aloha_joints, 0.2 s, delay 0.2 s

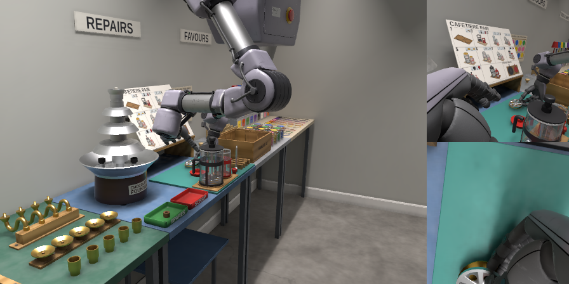R joints 15 13 54 36 -65 91, 467 -303 41, 29 80 -53, -14 -51 -85, 5, tips 15 37 124, 21 56 126, 5 57 125, -12 43 56, -28 40 50. L joints -45 6 131 68 -55 -30, 200 82 241, -6 -73 -68, -92 31 -25, 96, tips 15 10 124, 26 -103 125, 5 -104 125, -16 -104 121, -39 -101 104. Torso joints 648. Base. Camera -552 973 513, 57 -79 -23, -81 -59 1
[-0.785, 0.096, 2.286, 1.194, -0.956, -0.518, 1.00, 0.015, 0.010, 0.124, 0.026, -0.103, 0.125, 0.005, -0.104, 0.125, -0.016, -0.104, 0.121, -0.039, -0.101, 0.104, 0.254, 0.222, 0.935, 0.623, -1.129, 1.589, 0.05, 0.015, 0.037, 0.124, 0.021, 0.056, 0.126, 0.005, 0.057, 0.125, -0.012, 0.043, 0.056, -0.028, 0.040, 0.050, 0.648, 0.000, 0.000, 0.000]

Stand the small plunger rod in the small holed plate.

[-0.785, 0.095, 2.287, 1.191, -0.957, -0.515, 1.00, 0.015, 0.010, 0.124, 0.026, -0.104, 0.125, 0.005, -0.104, 0.125, -0.016, -0.104, 0.121, -0.040, -0.101, 0.104, 0.169, 0.292, 1.129, 0.675, -1.227, 1.577, 0.16, 0.015, 0.032, 0.124, 0.022, 0.063, 0.126, 0.005, 0.063, 0.126, -0.012, 0.040, 0.062, -0.027, 0.038, 0.056, 0.648, 0.000, 0.000, 0.000]
